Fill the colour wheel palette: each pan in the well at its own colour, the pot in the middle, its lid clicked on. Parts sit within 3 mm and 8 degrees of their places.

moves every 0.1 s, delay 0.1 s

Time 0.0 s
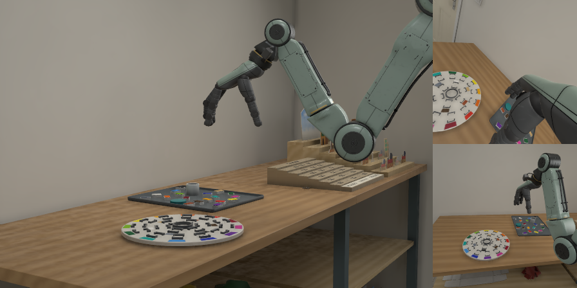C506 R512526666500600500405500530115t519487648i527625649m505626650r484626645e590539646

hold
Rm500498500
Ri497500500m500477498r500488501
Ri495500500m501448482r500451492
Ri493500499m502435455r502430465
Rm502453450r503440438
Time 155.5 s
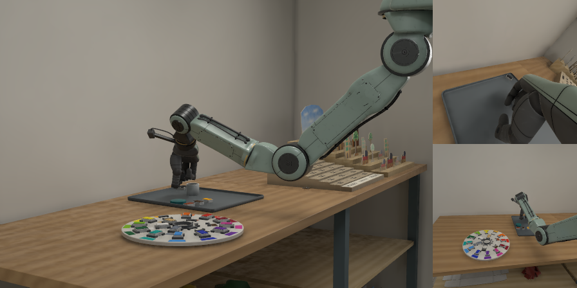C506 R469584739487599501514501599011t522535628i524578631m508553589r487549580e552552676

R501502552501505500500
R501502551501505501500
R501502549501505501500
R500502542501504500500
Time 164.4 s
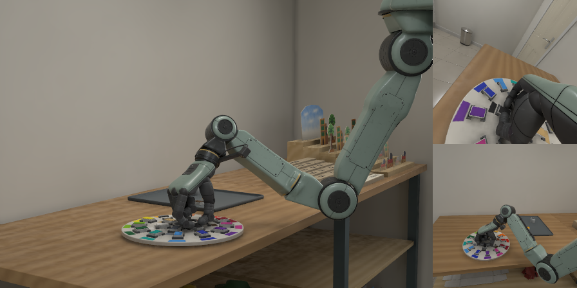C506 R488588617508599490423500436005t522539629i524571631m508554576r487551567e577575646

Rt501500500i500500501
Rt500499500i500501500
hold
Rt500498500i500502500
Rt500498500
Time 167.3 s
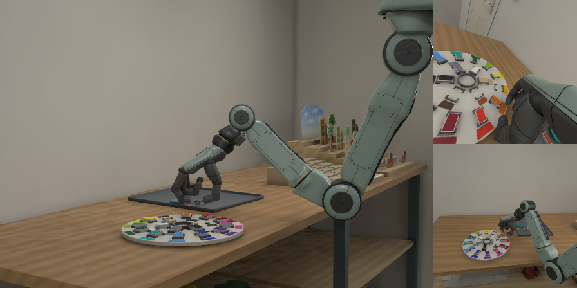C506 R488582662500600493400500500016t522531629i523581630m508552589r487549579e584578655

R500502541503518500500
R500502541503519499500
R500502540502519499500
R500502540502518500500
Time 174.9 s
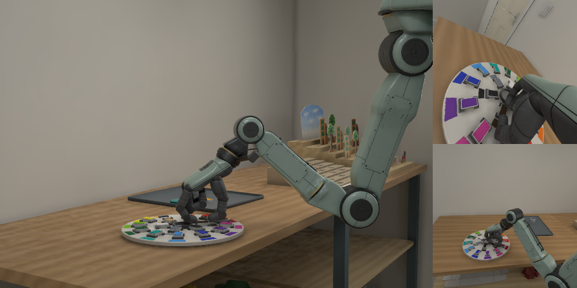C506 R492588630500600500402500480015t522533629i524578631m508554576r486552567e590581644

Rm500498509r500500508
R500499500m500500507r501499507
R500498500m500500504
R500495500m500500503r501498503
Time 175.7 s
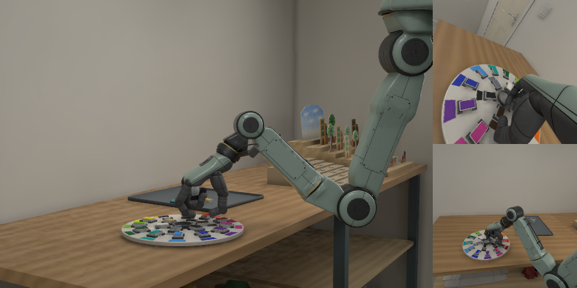C506 R492584631499600500402499479017t522531629i523581631m508552589r487548579e588580645

R500495534499494499500
R500497542498492499500
R501499547498491499500
R501500550498491499500
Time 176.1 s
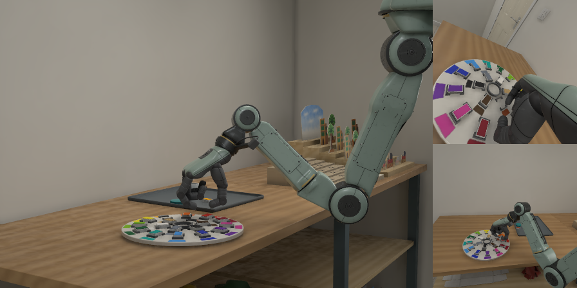C506 R492582644500600498404500471017t522531629i523581631m508552590r487548580e585579650

R500500551498491499500
R500501550499491499500
R501502550499491499500
R501502550498491499500
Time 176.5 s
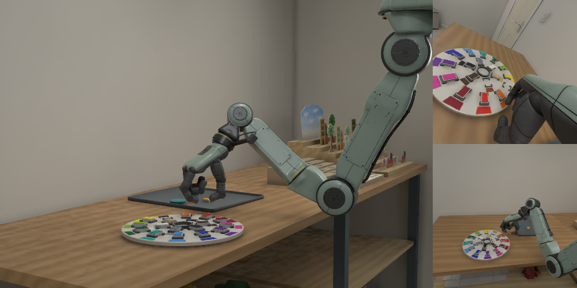C506 R492582669502600495410500456017t522531629i523581631m508552590r487548580e580574664

R500503551498491499500
R500503551499491499500
R501504550499491498500
R500504548499491498500
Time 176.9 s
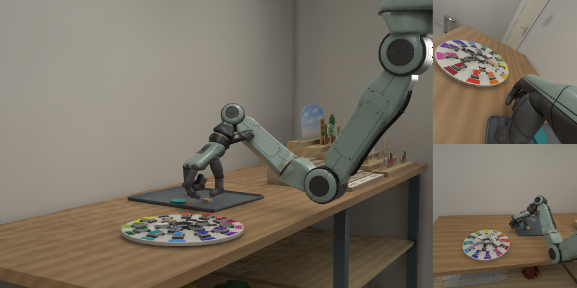C506 R492584692505600492418499443017t522531629i523581631m508552590r487548580e574567678

R500504547499491499500
R500504543500492499500
R501504536500494499500
R500504527500496499500
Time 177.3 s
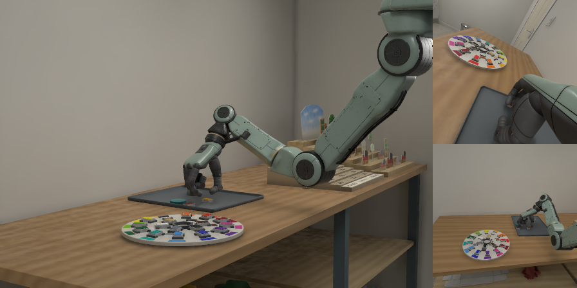C506 R492586710508599491425500434017t522531629i523581631m508552590r487548580e569560688

R500504519500497500500
R500503511500498500500
R500502504
R500500500501500500500
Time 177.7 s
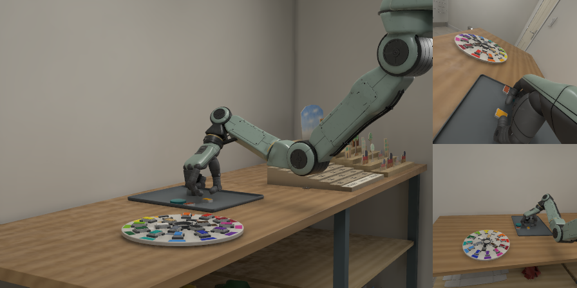C506 R492587719509599490429499430017t522531629i523581631m508552590r487548580e567554694

hold
R500500500
R500502500t500504500i501496500
R500503500500499500500t500505500i501495500
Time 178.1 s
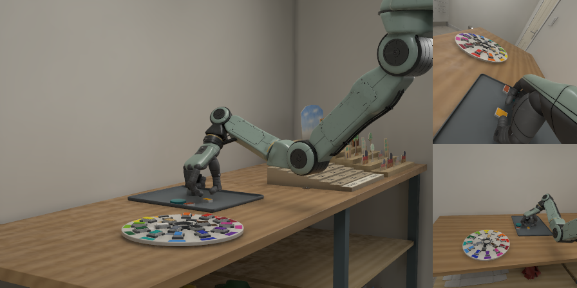C506 R492588719509599491429500430017t522531629i523581631m508552590r487548580e567555694

R500504500500498500500
R500505500t500503500
R500506500500499500500t500499500
R500508500t500499499i500497499m500500499r500500499
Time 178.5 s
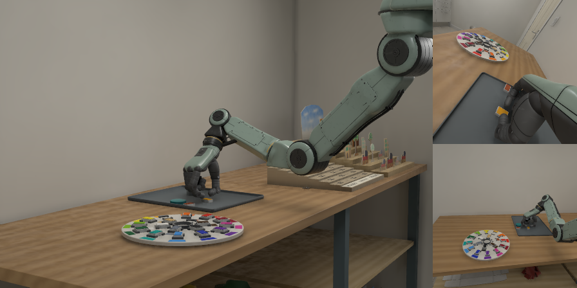C506 R492590719509599491430500428009t522536629i524576631m508552590r487548580e567555694

R500507500t500499500i500500499m499500500r500501500
R500505500i500500499r500501500
R500503500t500502500i500501500m500500501r500500501
hold
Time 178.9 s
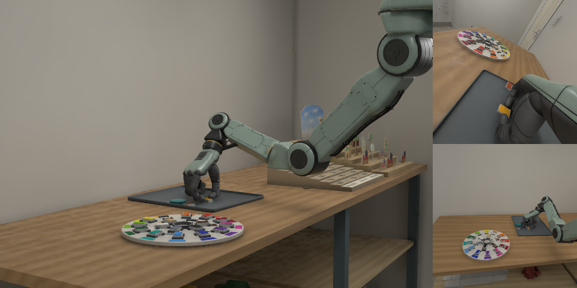C506 R492592719509599491431500428010t522535629i524575630m507552589r487549580e567555694

hold
hold
hold
Rt500503500i500497500
Rt500504500i500496500
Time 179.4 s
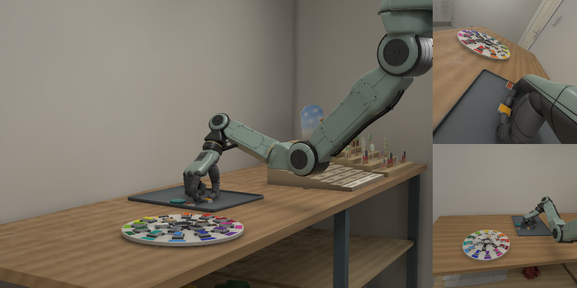C506 R492592719509599491430500428008t522537628i524576630m508552590r487548580e567555694

Ri500495500
Rt500499500i500499500
Rt500501499i500498499m500500498r500500498
Rt501503498i501496498m500499496r500500496
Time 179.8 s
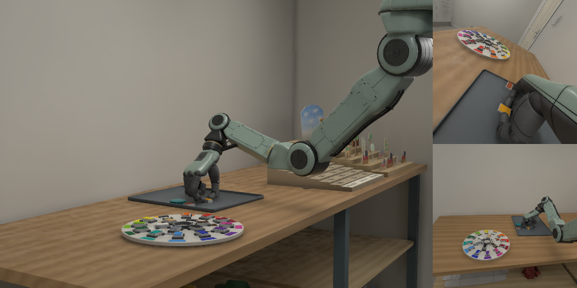C506 R492592719509599491431500428006t522538629i524573631m508552590r487548580e567555694

R500499500t501505497i501496497
R500498500t501506498i501494498m500500496r500500496
R500495500t500506498m500500496r500500497
R500492500m500500496r500500497
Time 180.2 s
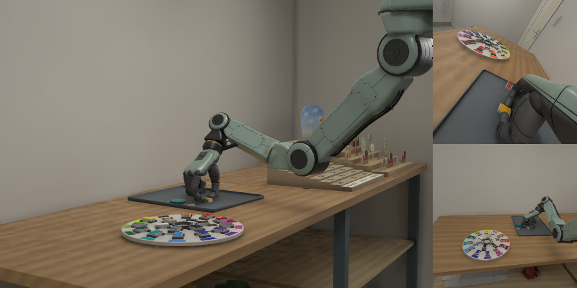C506 R492591719509599491431500428004t523539628i524572630m508552584r487549575e567555694

R498490495m500500496r500500497
R495489487500502500500m500500496r500501497
R491490476500503500500
R487492466500505500500m500500497r500501497
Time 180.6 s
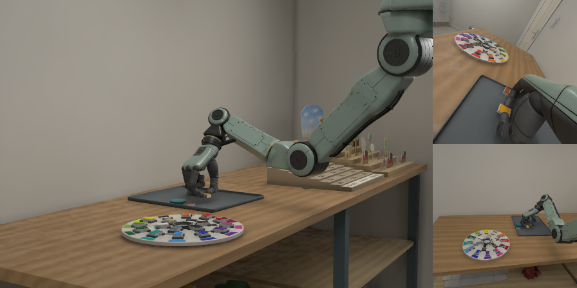C506 R491587715509599491429500430004t522539628i524572631m508552580r487549572e566555693

R484494458500506500500
R482496452500506500500i501495497m500501498r500501497
R481497450500507500500
R481499450499507500500
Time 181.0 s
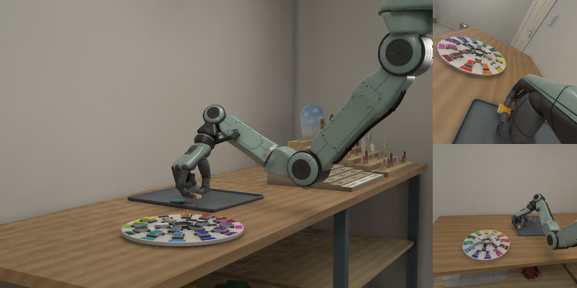C506 R484585696508599491423501436004t522539628i524572631m508552577r487550568e566560683

R481499450499507500500m500502499r500501499
R481500450500507500500
R482501450500507501500
R482501451499507501500
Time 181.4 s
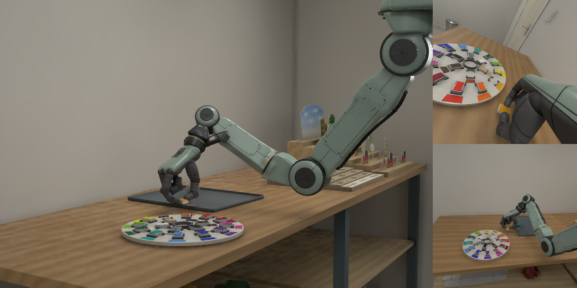C506 R475585673508599490416501445005t522539628i524572630m508554576r487551567e565564671

R483501456499506501500
R486503463500505500500
R489504471500504500500
R493504480500503501500
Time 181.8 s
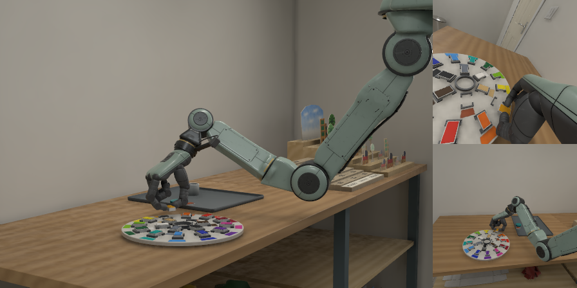C506 R468586653507599489412501453005t522539628i524572630m508554576r487551567e564566660

R496503489
R498501496
hold
hold
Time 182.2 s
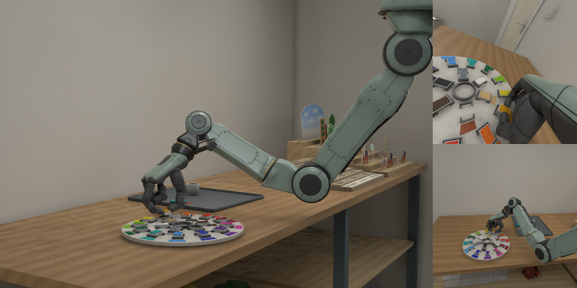C506 R467587650506599489411500454005t522539628i524572630m508554576r487551567e564567658

R501502500
R501504500500501500500
R500504500
R500504500
R500504500
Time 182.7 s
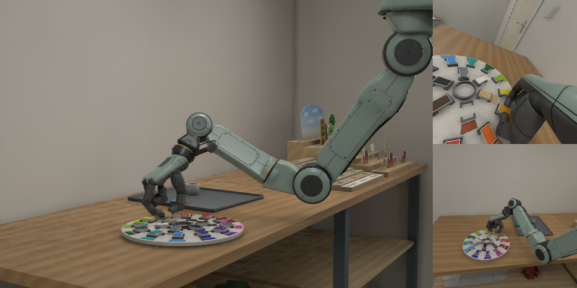C506 R467588650506599489411500455005t522539628i524572630m508554576r487551567e565567658

R500504500
hold
hold
hold
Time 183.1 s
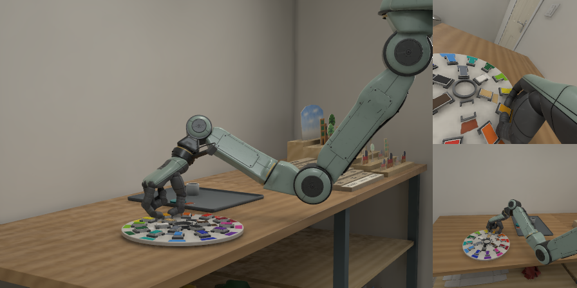C506 R467590650506599489411500455005t522539628i524572630m508554576r487551567e565568658

Rt501503499i501497499
Rt499500500i500499500
Rt500499500i500501500
Rt500499500
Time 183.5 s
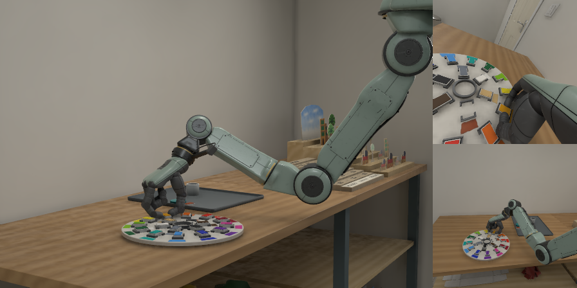C506 R467590650506599489411500455007t522538629i524573631m508554576r487551567e565568658

Rt500499500i500501500
Rt500499500i500502500
Rt500496501i499504500
Rt500497500
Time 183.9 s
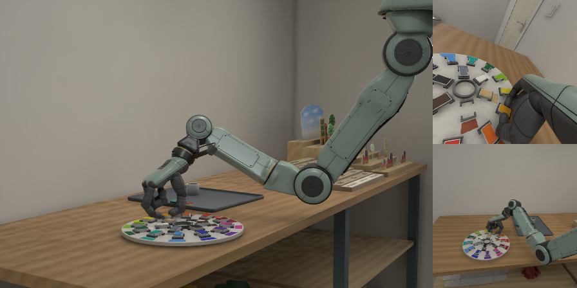C506 R467590650506599489411500455009t522537629i524575631m508554576r487551567e565568658

Rt500499500m500499506r500498505
Rm500498509r500499506
R500499500m500498509r500499506
R500498500m500499506r500499506
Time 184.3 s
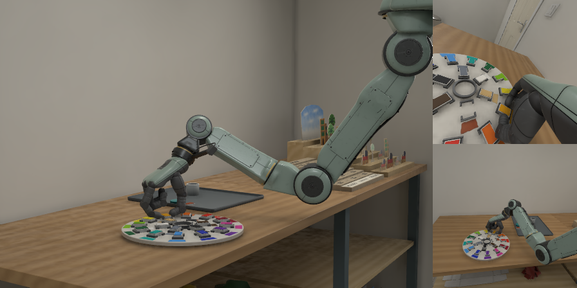C506 R467590650506599489411500455011t522535629i523578631m508553583r487550572e565568658

R500495500m500500504r500499506
R500491500m500500503r500499505
R502489504501502500500
R504489510501505500500m500500502
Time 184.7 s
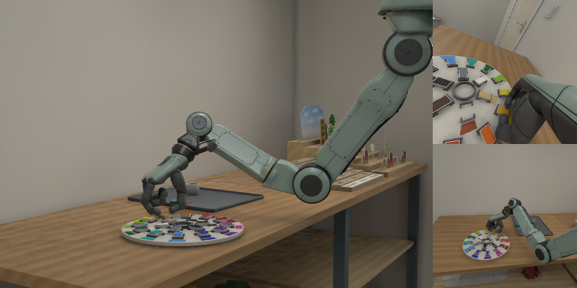C506 R467586651505599489410500456011t522535629i523578631m508552588r487549579e564567658

R507490518501508499500
R509493526502512499500
R511495531503515499500
R513497534503517499500
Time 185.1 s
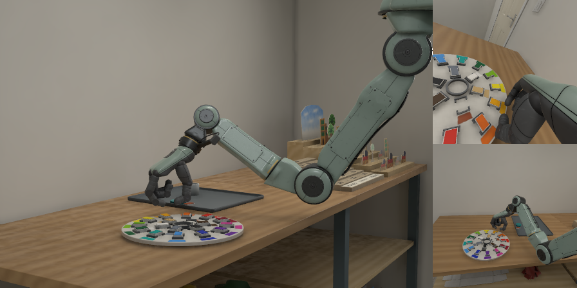C506 R471583662505599491404502473011t522535629i523578631m508552590r487549579e567569660

R513498536503517498500
R514500537503517498500
R513500537503518498500
R513501537503518497500
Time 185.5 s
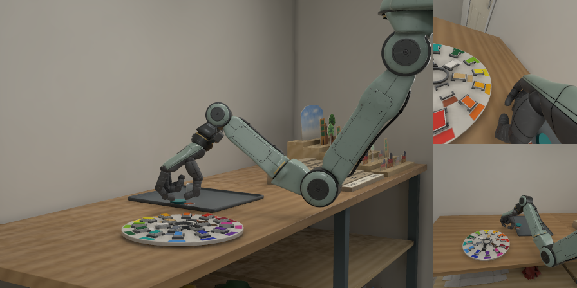C506 R476582676505600493400505496011t522535629i523578631m508552590r487549579e571571662

R513502536503517497500
R513503535503517497500
R511503532503515497500
R509503528502513498500
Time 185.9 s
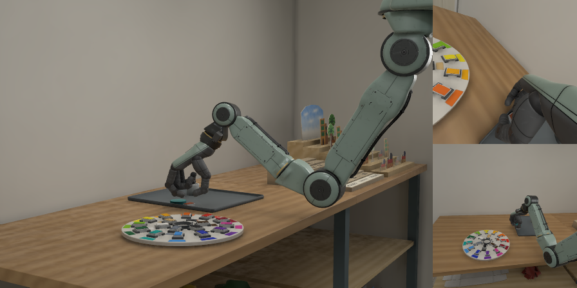C506 R482583694508600495404509525011t522535629i523578631m508552590r487549579e574571666

R507504521502510498500
R506505515502507498500
R503504508501504499500
R501502503
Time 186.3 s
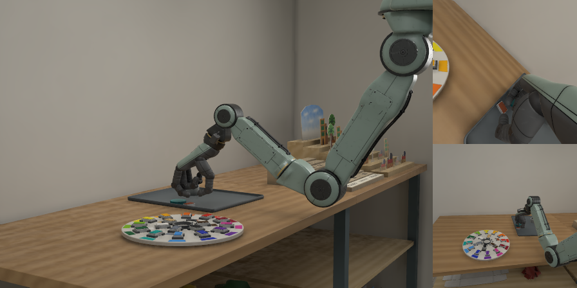C506 R485585701509599496407510536011t522535629i523578631m508552590r487549579e575572667

hold
hold
R499505499
R499511499
R500511500
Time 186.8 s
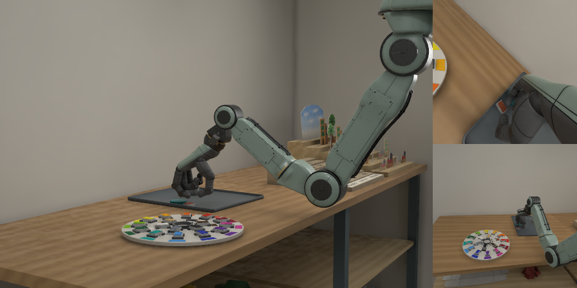C506 R485586701509599496408510537011t522535629i523578631m508552590r487549579e575572666

R501508500
R505504496
R510502491
R512502489
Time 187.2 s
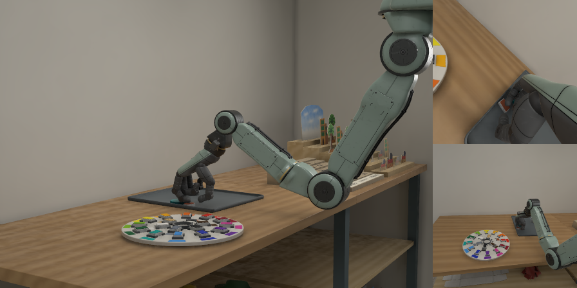C506 R485589701509600496407510537010t522535629i523577630m508552590r487549579e577573665

R512502490i500501500
R508500494
R503497498
R500493500
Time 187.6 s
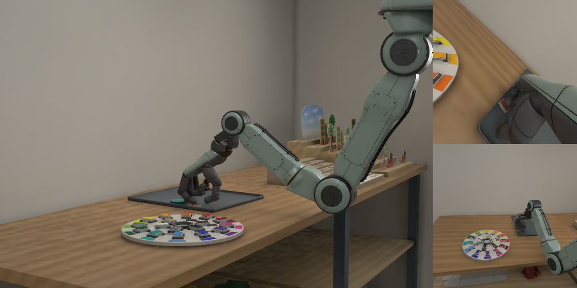C506 R490589697509600496407509537011t522535629i523578630m508552590r487549579e581575663

R500491501
R500494501
R500497500
hold
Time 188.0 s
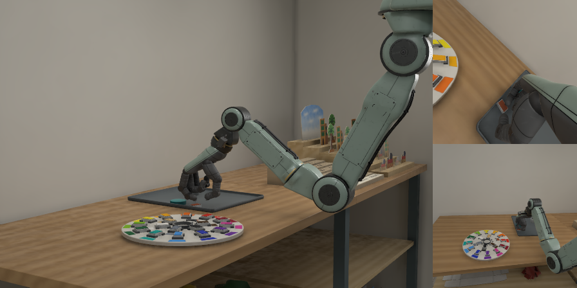C506 R490587697509600496407510537011t522535629i523578630m508552590r487549579e579575664

hold
R499500501500502501500t500501500i500499500
R499499501501505501500
R498499501501507501500t500503499i500497499m500500498r500500498
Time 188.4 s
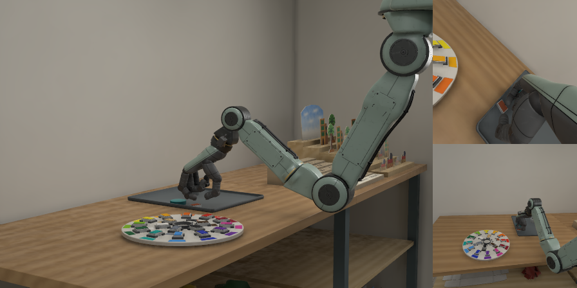C506 R490586697508600496408509539010t522536629i523578630m508552590r487549579e579575663

R497499500501508502500t500499500i500500501m500501500r500500501
R496500501501511502500t500501499i500498499m500500499r500499500
R496501501502513503500t500499500i500499500m500500501r500500501
R496501501502513503500
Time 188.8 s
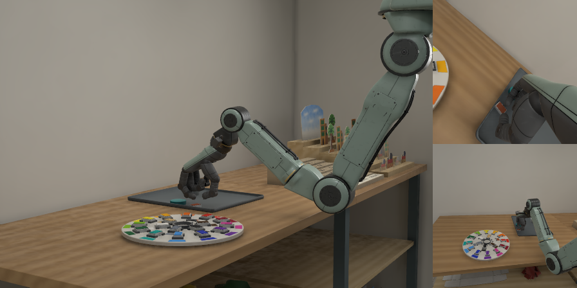C506 R488586697506600497414507550009t522536628i523577630m508552589r487548579e580575662

R496501501502513503500t501502499i501497499m500500498r500501498
R496502501502512502500t500500501i500500501m499500500r500500501
R497502501502509501500m500500501r500500501
R498501501501507501500
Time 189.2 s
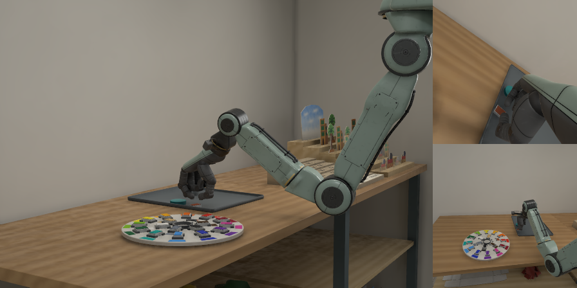C506 R486587698501600499426501567007t522537628i524575630m508552588r487549579e580575659

R499501500501505501500
R499501500
hold
hold
